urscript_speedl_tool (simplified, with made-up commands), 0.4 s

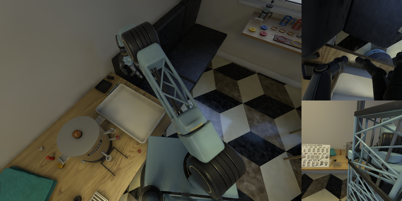R -183 838 757, 1 99 -13, 96 -5 -28, 20, tips 0 -23 176, 30 124 157, 0 21 178, -30 123 158. Base. Camera 926, 0 86 51, 100 0 0

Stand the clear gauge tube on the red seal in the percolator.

speedl(in_tool([-0.137, -0.140, 0.047, 0.14, -0.62, 0.60]), a=5)
rq_move(221)
set_thumb([0.000, 0.000, 0.000])
set_index([0.000, 0.000, 0.000])
set_middle([0.000, 0.000, 0.000])
set_ring([0.000, 0.000, 0.000])
set_base([0.000, 0.000, 0.000])
